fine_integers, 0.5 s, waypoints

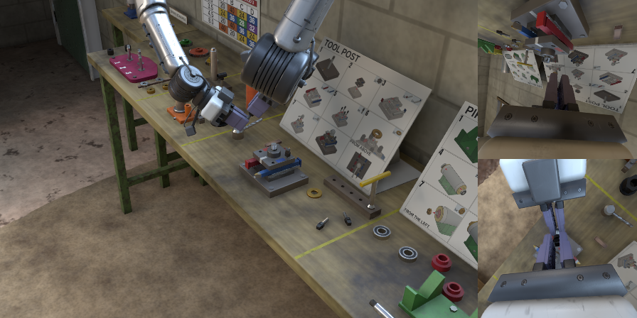R -10 54 191, -42 39 -82, 67 74 1, 12. L -37 79 149, 60 -56 -57, 68 73 0, 6. Base. Camera -717 -904 818, 47 69 -55, 82 -57 -1
-966,5379,19129,-9190,-23830,-3048,1162,-3661,7931,14880,8105,20587,-4232,561,0,0,0

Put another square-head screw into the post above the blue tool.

-961,5370,19134,-9201,-23830,-3052,1,-3674,7937,14888,8086,20496,-4232,2361,1,-4,-1
